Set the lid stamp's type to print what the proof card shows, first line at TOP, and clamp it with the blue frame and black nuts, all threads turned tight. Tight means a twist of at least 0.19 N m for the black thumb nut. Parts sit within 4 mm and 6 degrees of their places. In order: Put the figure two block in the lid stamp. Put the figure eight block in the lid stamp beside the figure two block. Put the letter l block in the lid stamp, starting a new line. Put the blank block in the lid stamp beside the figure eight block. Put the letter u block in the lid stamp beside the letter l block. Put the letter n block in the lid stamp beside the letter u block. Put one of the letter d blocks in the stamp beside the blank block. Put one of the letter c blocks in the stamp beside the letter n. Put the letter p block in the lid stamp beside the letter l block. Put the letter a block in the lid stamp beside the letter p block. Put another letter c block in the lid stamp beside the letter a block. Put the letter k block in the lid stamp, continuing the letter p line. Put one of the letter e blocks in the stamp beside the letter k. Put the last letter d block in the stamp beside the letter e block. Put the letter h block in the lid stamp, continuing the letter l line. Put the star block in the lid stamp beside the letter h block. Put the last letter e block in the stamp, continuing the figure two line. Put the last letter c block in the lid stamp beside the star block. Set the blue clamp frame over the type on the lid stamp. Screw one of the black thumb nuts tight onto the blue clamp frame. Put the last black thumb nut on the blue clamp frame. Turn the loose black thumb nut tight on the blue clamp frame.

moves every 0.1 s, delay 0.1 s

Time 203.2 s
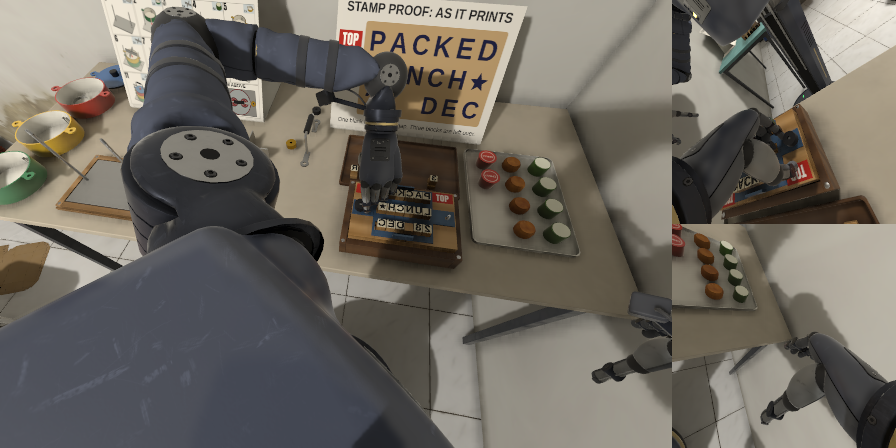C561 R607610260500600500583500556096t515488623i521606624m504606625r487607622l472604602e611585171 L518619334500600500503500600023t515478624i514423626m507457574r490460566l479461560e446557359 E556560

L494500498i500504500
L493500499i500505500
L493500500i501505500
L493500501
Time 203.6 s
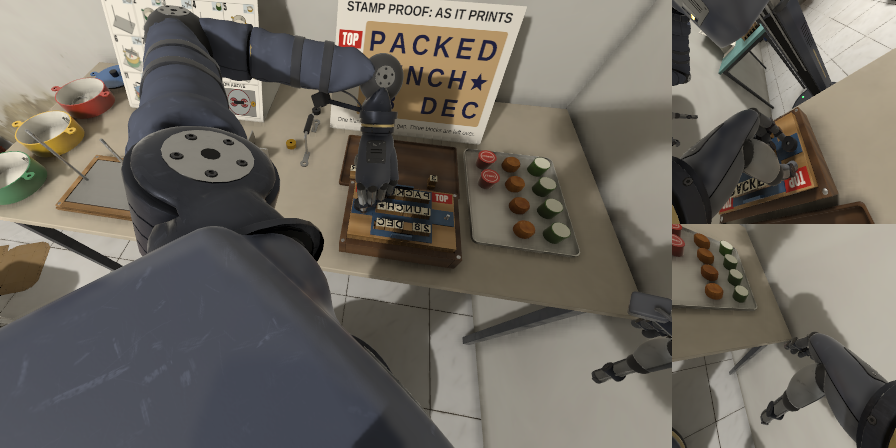C561 R607610260500600500583500556096t515488623i521606624m504606625r487607622l472604602e611585171 L516618333500600500503500600021t515478624i514426626m507457574r490460566l479461560e444557358 E556560

L493500502i502506499
L494500503i501507499
L494500505i501508499
L495500506i501508499
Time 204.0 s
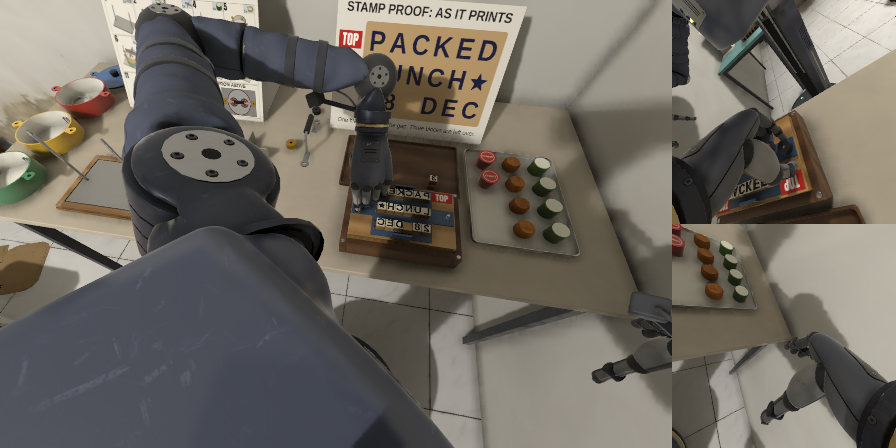C561 R607610260500600500583500556096t515488623i521606624m504606625r487607622l472604602e611585171 L513618333500600500503500600021t515478624i515426626m507457574r490460566l479461560e442556357 E556560

L496500507
L498500508i501509499
L500500508
L502500508i500509498
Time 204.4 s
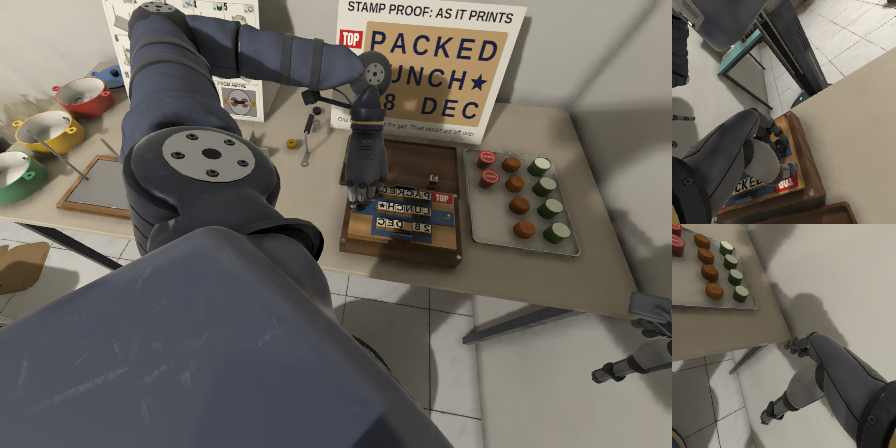C561 R607610260500600500583500556096t515488623i521606624m504606625r487607622l472604602e611585172 L512618335499600500503500600021t515478624i516427626m507457574r490460566l479461560e441555357 E556560

L504500507
L505500506
L506499505
L507499504i499501500
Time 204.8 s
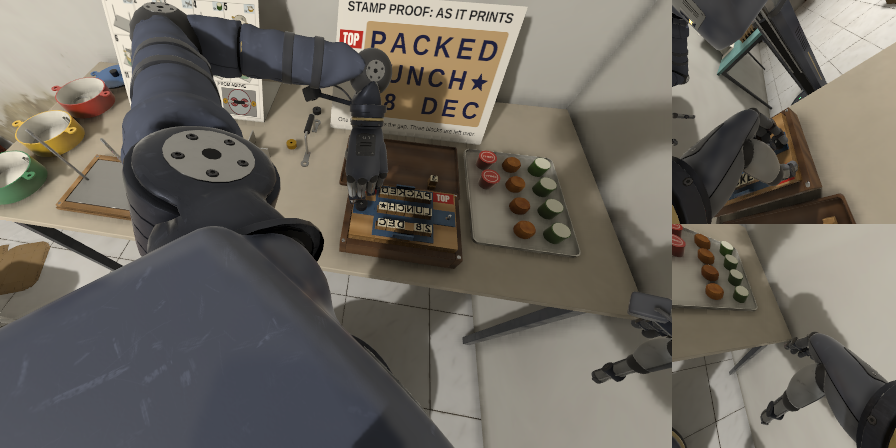C561 R607610260500600500583500556096t515488623i521606624m504606625r487607622l472604602e611585171 L512619337499600500503500600018t515478624i516434624m507457574r490460566l479461560e441555357 E556560

L508500503i499498501
L508500502i498496501
L508500500i498494501
L508500499i498492501
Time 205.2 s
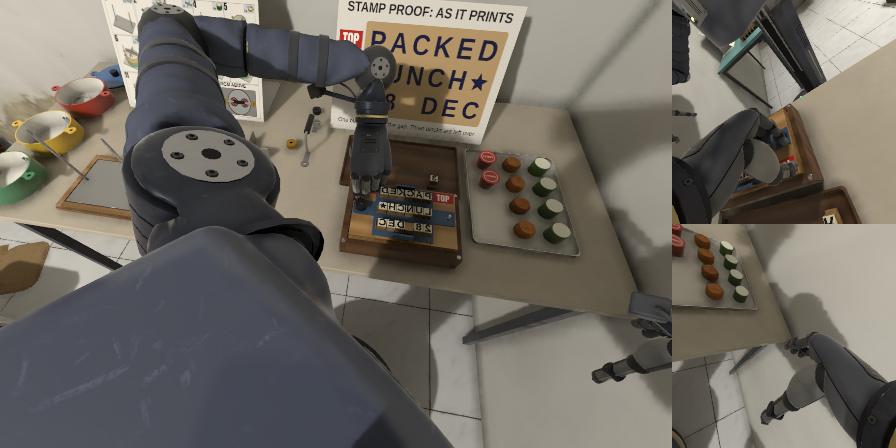C561 R607610260500600500583500556096t515488623i521606624m504606625r487607622l472604602e611585171 L514619339499600500503500600016t515478624i516437624m507457574r490460566l479461560e443556358 E556560

L508500498i498490501
L507500497i498488502
L507500495i498487502
L506500495i498487502
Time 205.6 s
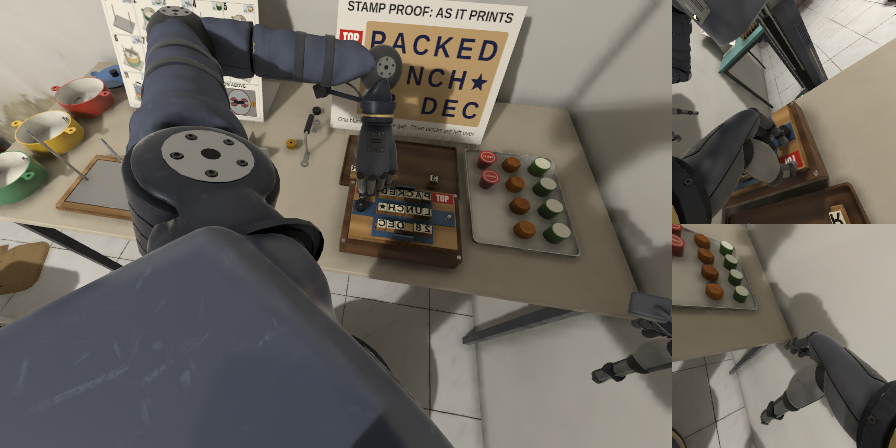C561 R607610259500600500583500556096t515488623i521606624m504606625r487607622l472604602e611585171 L517618339500600500503500600017t515478624i516435624m507457574r490460566l479461560e445557358 E556560

L504501493i498486502
L503501492i498486501e505497502
L501501492i499486501e503498501
L499500492i499487501
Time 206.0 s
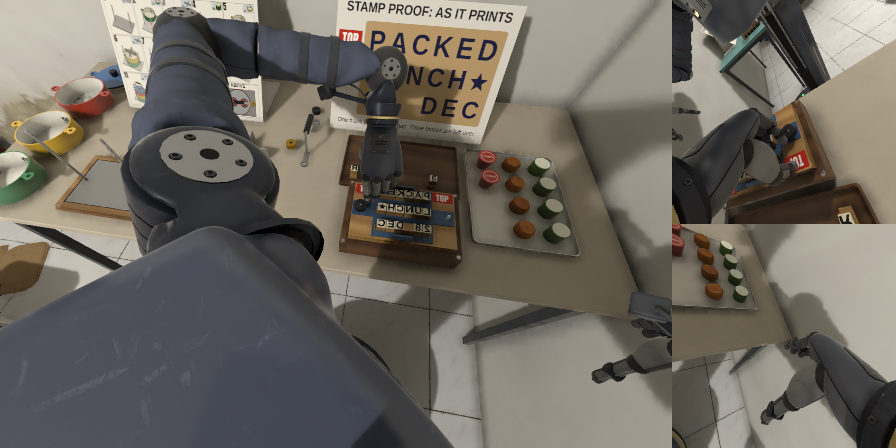C561 R607610259500600500583500556096t515488623i521606624m504606625r487607622l472604602e611585171 L519618337500600500503500600019t515478624i515431625m507457574r490460566l479461560e447557359 E556560

L498500492
L497500493
L497500495i501502500
L496500496i501508499
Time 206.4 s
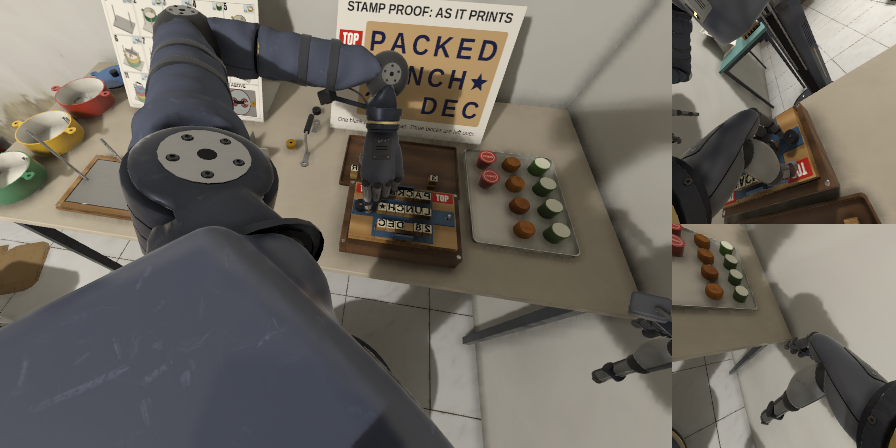C561 R607610260500600500583500556096t515488623i521606624m504606625r487607622l472604602e611585171 L518619334500600500503500600025t515478624i514419626m507457574r490460566l479461560e446557359 E556560

L496500497i501509499
L495500498
L494500499i501506500
L493500499i501505500
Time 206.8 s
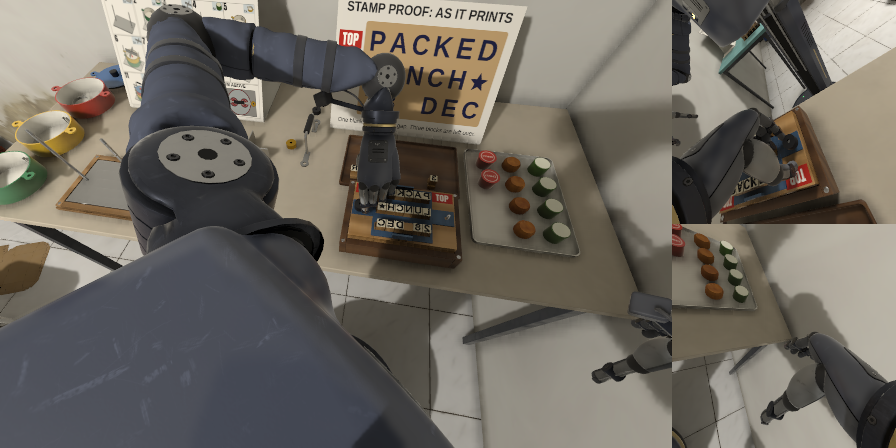C561 R607610260500600500583500556096t515488623i521606624m504606625r487607622l472604602e611585171 L517619333500600500503500600022t515478624i514425625m507457574r490460566l479461560e445556359 E556560

L493500500i501506500
L493500502i502506499
L493500503i502507499
L494500504i502508499
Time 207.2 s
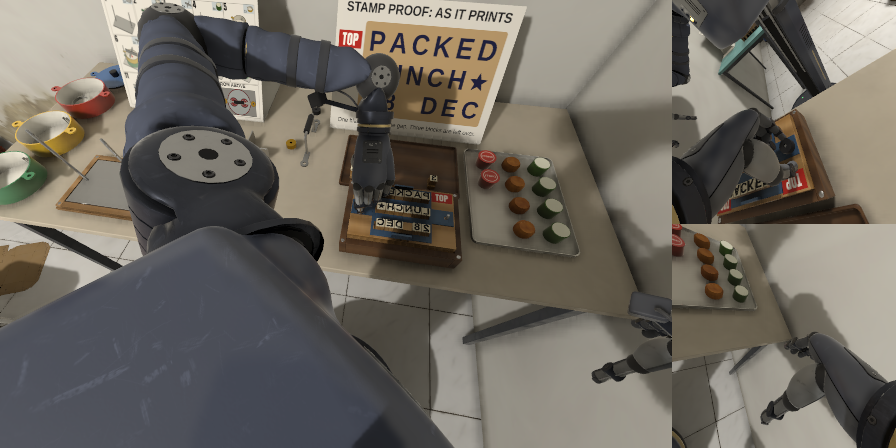C561 R607610260500600500583500556096t515488623i521606624m504606625r487607622l472604602e611585171 L514618333500600500503500600022t515478624i514425626m507457574r490460566l479461560e443556358 E556560

L495500505i501509499
L495500506
L496500507i501510498
L498500508i502512498
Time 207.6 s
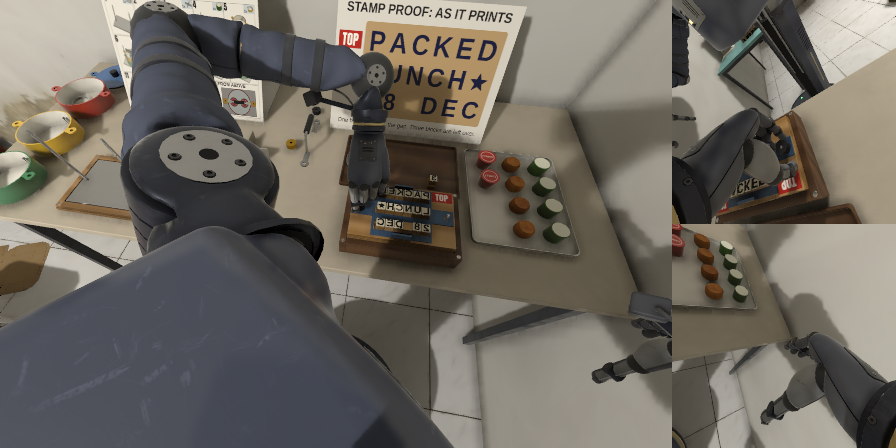C561 R607610260500600500583500556096t515488623i521606624m504606625r487607622l472604602e611585172 L512618334500600500503500600022t515478624i514424626m507457574r490460566l479461560e441555357 E556560

L501500509
L503500508i501510498
L504500507
L505500505i499503499
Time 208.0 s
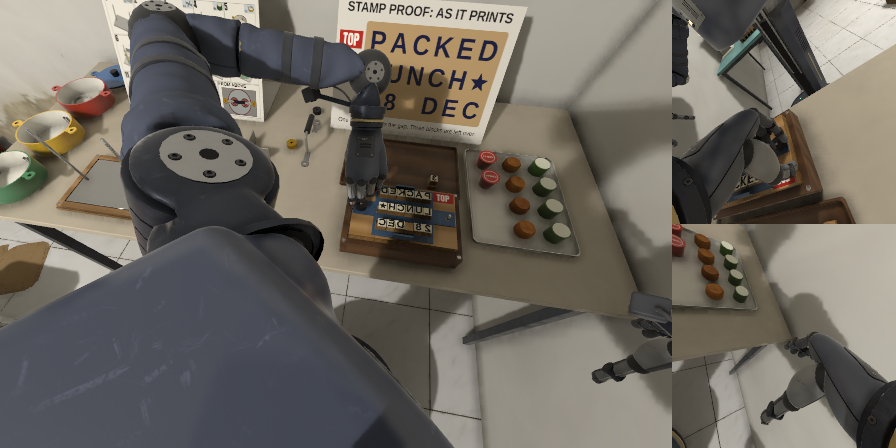C561 R607610260500600500583500556096t515488623i521606624m504606625r487607622l472604602e611585171 L512619337500600500503500600018t515478624i517434624m507457574r490460566l479461560e441555357 E556560

L505500504i499499500
L506500503i498497501
L506500502i498495502
L506500501i498494502
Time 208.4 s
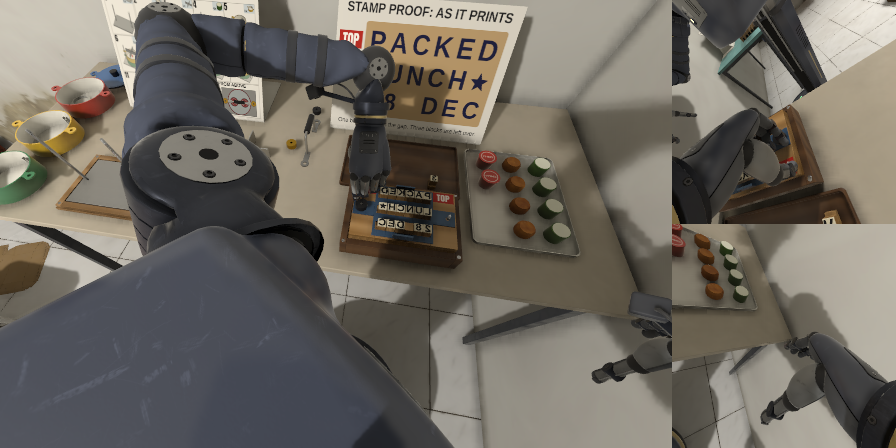C561 R607610260500600500583500556096t515488623i521606624m504606625r487607622l472604602e611585171 L514619339500600500503500600016t515478624i516437623m507457574r490460566l479461560e443555357 E556560

L506500500i498492502
L507500499i498491501
L508501497i498490501
L506501496i499490501
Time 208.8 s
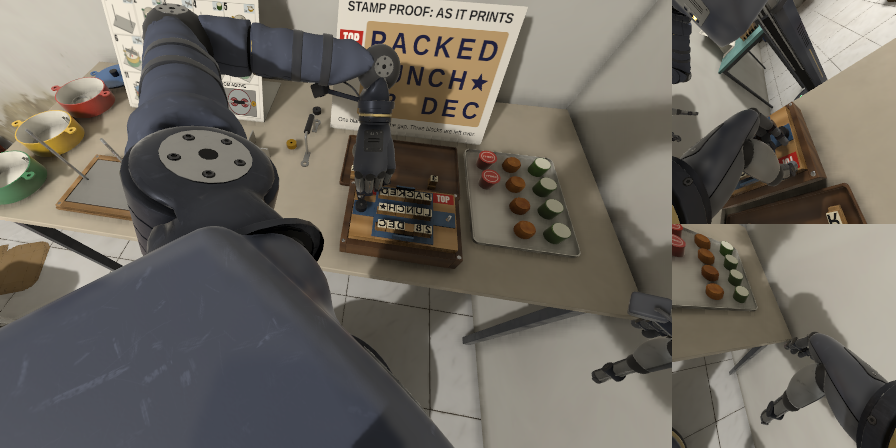C561 R608610259500600500583500556096t515488623i521606624m504606625r487607622l472604602e611585171 L516618339500600500503500600017t515478624i515435625m507457574r490460566l479461560e445556358 E556560

L505501495i499489501
L504500494i499488501
L504501493i498486501
L503501492i498485501
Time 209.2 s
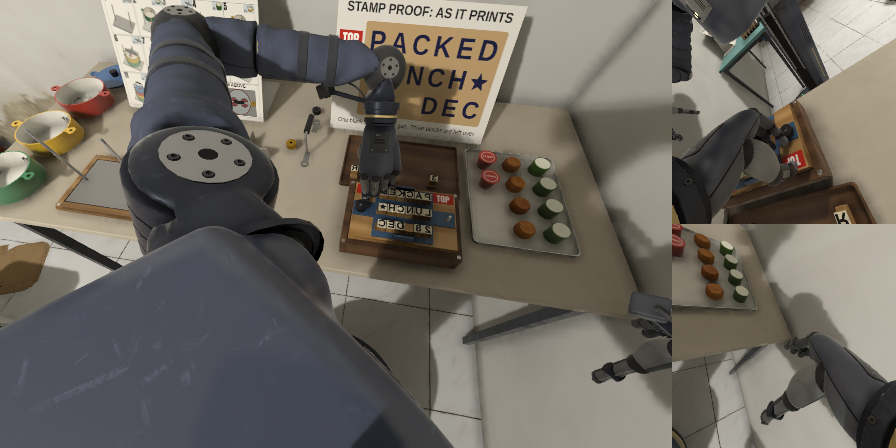C561 R607610259500600500583500556096t515488623i521606624m504606625r487607622l472604602e611585171 L518618338500600500503500600017t515478624i516435624m507457574r490460566l479461560e447557359 E556560

L501501492i498483502
L499501495
Li499488501
L498501497
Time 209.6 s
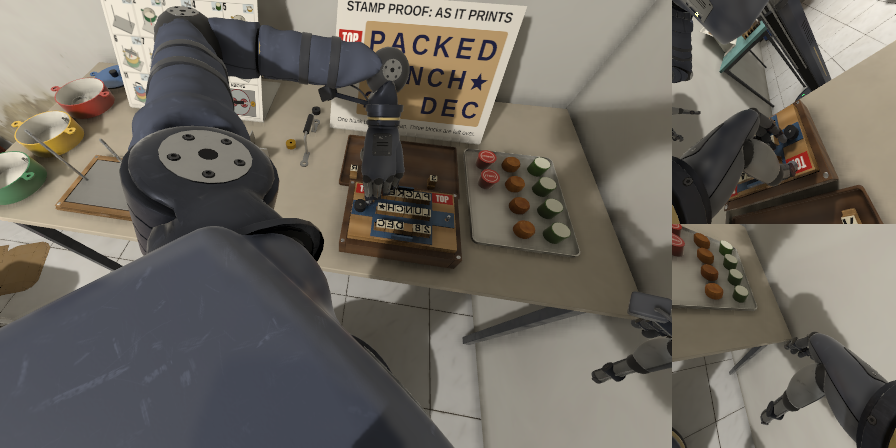C561 R607610259500600500583500556096t515488623i521606624m504606625r487607622l472604602e611585171 L519618337500600500503500600020t515478624i515429625m507457574r490460566l479461560e447557359 E556560

Li500488501
L498501495
L497501493
L497501491
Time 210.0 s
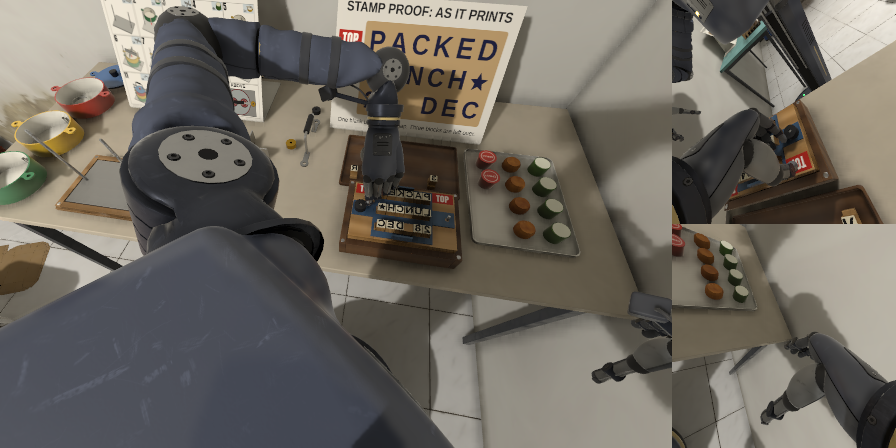C561 R607610259500600500583500556096t515488623i521606624m504606625r487607622l472604602e611585171 L519618337500600500503500600020t515478624i515429625m507457574r490460566l479461560e447557359 E556560

L496501490
L495501490
L493501490i500485501
L491501491i500483501
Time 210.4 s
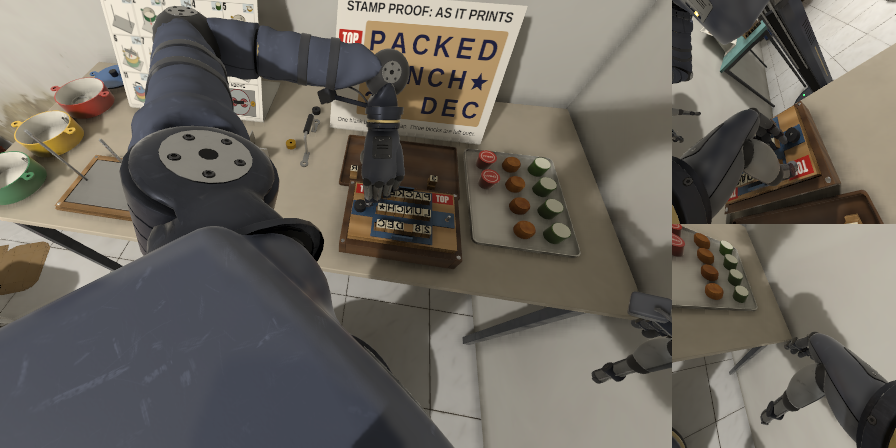C561 R607611259500600500583500556096t515488623i521606624m504606625r487607622l472604602e610585171 L519618335500600500503500600018t515478624i515433625m507457574r490460566l479461560e446557359 E556560

L490501491i500481501
L488501491i500480501
L498499499500500500500i500479501
Li500477501
